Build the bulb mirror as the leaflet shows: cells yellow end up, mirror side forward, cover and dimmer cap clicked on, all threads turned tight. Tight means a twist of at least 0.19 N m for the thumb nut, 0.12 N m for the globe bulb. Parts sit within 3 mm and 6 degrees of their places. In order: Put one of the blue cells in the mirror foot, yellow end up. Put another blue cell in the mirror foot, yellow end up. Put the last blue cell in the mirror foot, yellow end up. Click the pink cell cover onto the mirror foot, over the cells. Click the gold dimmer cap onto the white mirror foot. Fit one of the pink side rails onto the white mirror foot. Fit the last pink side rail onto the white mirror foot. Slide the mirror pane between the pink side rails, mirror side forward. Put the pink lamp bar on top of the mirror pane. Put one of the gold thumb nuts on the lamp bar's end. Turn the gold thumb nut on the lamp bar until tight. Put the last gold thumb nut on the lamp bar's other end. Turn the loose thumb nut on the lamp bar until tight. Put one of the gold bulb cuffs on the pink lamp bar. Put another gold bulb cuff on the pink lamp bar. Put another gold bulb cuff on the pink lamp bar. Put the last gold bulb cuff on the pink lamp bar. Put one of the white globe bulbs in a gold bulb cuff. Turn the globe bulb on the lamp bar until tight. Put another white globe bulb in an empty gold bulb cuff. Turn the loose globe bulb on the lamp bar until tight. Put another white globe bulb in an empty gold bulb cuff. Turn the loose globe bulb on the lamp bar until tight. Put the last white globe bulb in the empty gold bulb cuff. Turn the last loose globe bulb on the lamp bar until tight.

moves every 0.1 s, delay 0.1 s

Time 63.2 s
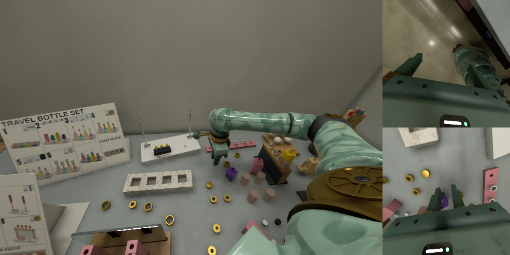C538 R529615345499600500488500599025e598556322 L391623212500600500583500556110e396554141 E465538

R500477500e500479498 L500477500e498474500
R500478500e500479498 L500478500e498474500
R500479500e500480498 L500479500e499475500
R500479500e500480498 L501478500e499475500
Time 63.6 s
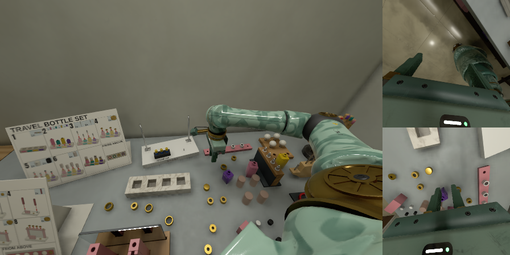C538 R527614348499600500488500599025e596556324 L389622215500600500583500556110e394553144 E465538

R500479500e500480498 L500478500e499475500
R500478500e500479498 L500478500e499475500
R500479500e500479498 L500479500e498474501
R500481499e499480498 L500481500e498474501
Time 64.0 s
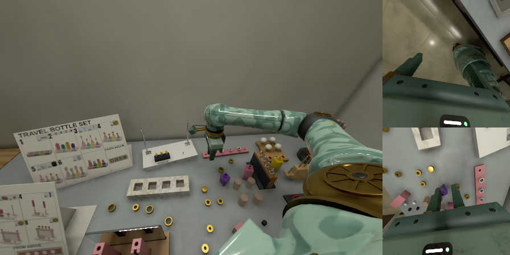C538 R525614350499600500488500599025e594557325 L388622217500600500583500556110e391552146 E465538

R500485500e499481498 L500485500e497472503
R500492500e499488499 L501491500e497481502
L500497500
hold
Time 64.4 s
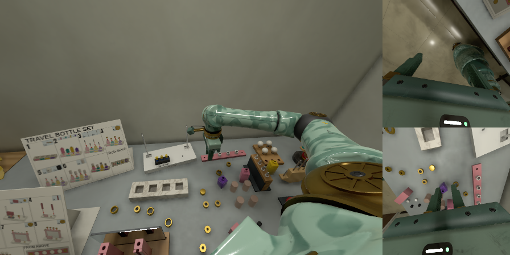C538 R524617352499600500488500599025e592558327 L387624219500600500583500556110e388549149 E465538

hold
hold
hold
B501501504
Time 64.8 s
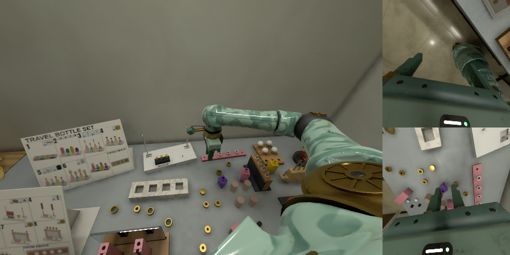C538 R524616352499600500488500599025e592557326 L387624219500600500583500556110e389549149 E465538

B503504516
B506508534
B509511549
B510514557
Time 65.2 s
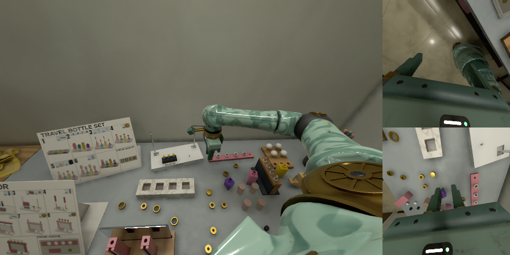C538 R524616352499600500488500599025e594557324 L386623219500600500583500556110e388549151 E465538

B510514558
B510512552
B508509540
B504505522
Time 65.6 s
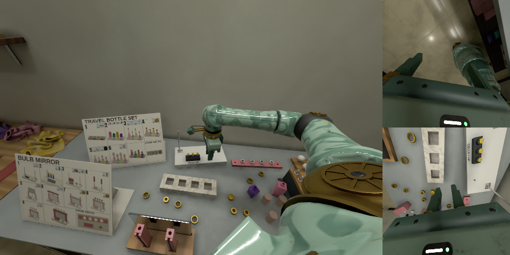C538 R524616352500600500488500599025e595557325 L387624219500600500583500556110e389549151 E465538

R502500500
hold
hold
hold
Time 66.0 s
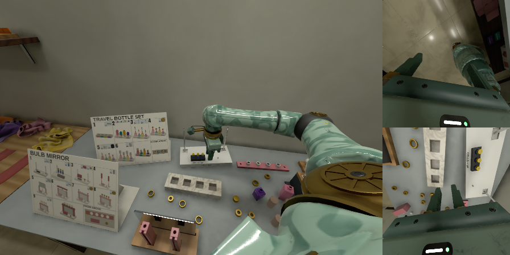C538 R524616352499600500488500599025e592557326 L387624219500600500583500556110e388549149 E465538

hold
hold
hold
hold
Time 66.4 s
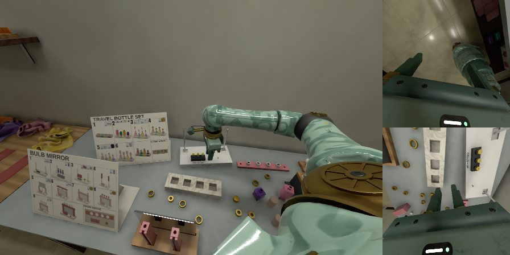C538 R524616352499600500488500599025e592557326 L387624219500600500583500556110e389549149 E465538

hold
E500503
E500521
E500549
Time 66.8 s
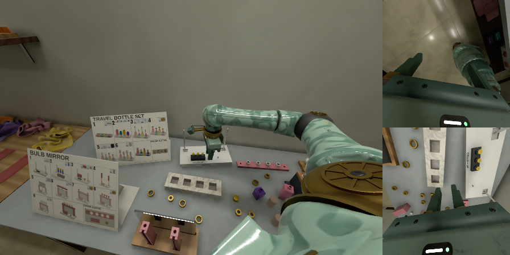C539 R524616352499600500488500599025e592557326 L387623219500600500583500556110e389549149 E465539

E500574
E500580
E500563
hold
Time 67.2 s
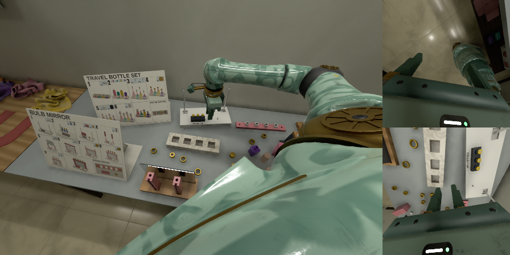C555 R524610357499600500488500599025e592551331 L387618224500600500583500556110e389543154 E465555

hold
hold
hold
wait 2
R502499500500501500531
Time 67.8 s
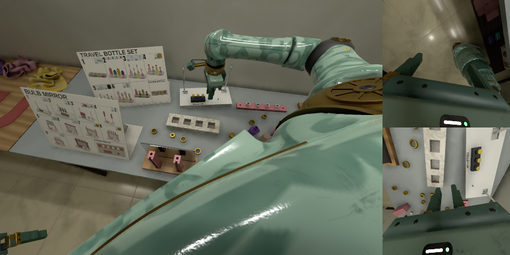C560 R524609359499600500488500599025e592550333 L387616226500600500583500556110e389542156 E465560

R509497500499507499500
R519494501497515497500
R531489502495523496500
R539486502493530495500
